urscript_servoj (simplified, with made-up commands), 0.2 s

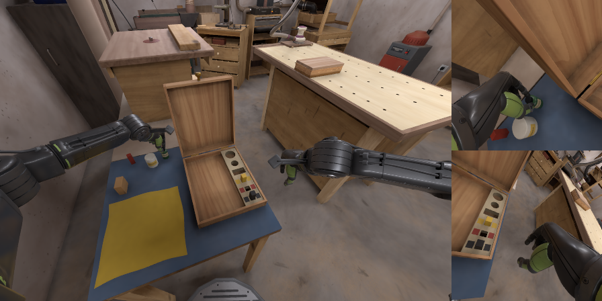R joints 82 61 -89 133 48 -78 76, 424 -200 134, -1 -1 -100, 100 0 -1, 20, tips 15 22 124, 15 72 126, 6 43 74, -10 40 66, -22 40 59. L joints 78 43 -92 75 58 -50 46, 639 268 57, -1 1 -100, -100 -2 1, 5, tips 15 -33 124, 16 -61 125, 7 -44 72, -10 -40 64, -21 -39 58. Torso joints 432. Base. Camera 105 -2 579, 70 -1 -71, -2 -100 0
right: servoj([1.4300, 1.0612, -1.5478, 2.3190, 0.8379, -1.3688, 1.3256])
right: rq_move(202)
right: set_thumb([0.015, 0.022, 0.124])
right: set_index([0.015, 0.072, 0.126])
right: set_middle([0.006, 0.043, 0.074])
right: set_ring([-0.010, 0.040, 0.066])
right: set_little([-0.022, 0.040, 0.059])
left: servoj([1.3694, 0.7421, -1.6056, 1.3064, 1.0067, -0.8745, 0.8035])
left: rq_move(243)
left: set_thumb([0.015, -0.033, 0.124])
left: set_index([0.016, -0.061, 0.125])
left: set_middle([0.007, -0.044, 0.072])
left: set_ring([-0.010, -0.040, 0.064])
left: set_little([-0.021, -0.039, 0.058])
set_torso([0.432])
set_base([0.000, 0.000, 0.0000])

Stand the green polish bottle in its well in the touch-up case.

right: servoj([1.4301, 1.0615, -1.5477, 2.3200, 0.8377, -1.3693, 1.3260])
right: rq_move(203)
right: set_thumb([0.015, 0.023, 0.124])
right: set_index([0.015, 0.071, 0.126])
right: set_middle([0.006, 0.043, 0.075])
left: servoj([1.3792, 0.7529, -1.6012, 1.3268, 1.0094, -0.8895, 0.8050])
left: rq_move(255)
left: set_thumb([0.016, -0.044, 0.121])
left: set_index([0.017, -0.051, 0.122])
left: set_middle([0.007, -0.044, 0.069])
left: set_ring([-0.010, -0.040, 0.061])
left: set_little([-0.020, -0.039, 0.056])
set_base([0.000, 0.000, -0.0001])
